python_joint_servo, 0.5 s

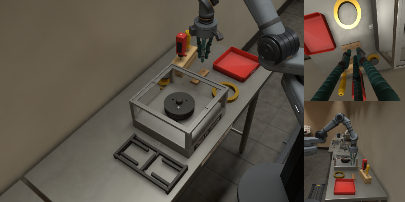R joints 20 38 39 108 -9 36 -55, 400 -367 164, 1 -1 -100, 22 98 -1, 22. Torso joints 860. Base. Camera 609 791 1087, 3 -69 -72, -100 3 -7
arm.servo_j([0.351, 0.670, 0.686, 1.894, -0.156, 0.633, -0.965])
arm.gripper.move(0.022)
torso.move(0.860)
base.move(0.000, 0.000, 0.000)

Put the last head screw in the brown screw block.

arm.servo_j([0.086, 0.645, 0.494, 2.034, -0.181, 0.706, -0.606])
